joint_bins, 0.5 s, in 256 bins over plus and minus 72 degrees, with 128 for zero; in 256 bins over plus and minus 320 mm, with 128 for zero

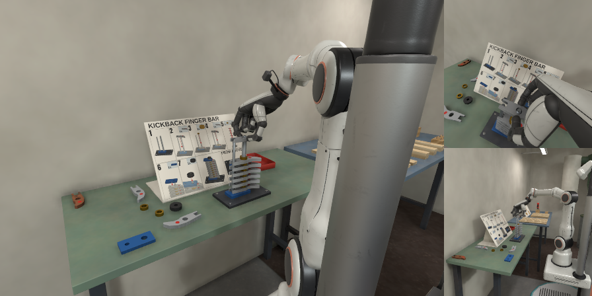R joints 39 -7 100 11 87 -67, 496 -146 215, -5 32 -95, 100 5 -4, 15, tips 24 41 154, 25 91 156, 9 64 89, -15 61 80, -31 60 72. Torso joints 275. Base. Camera -156 380 451, 79 -53 -30, -55 -84 2

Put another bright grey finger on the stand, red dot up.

128 129 140 136 115 124 0 128 128 128 128 128 128 128 128 128 128 128 128 128 128 128 128 128 128 128
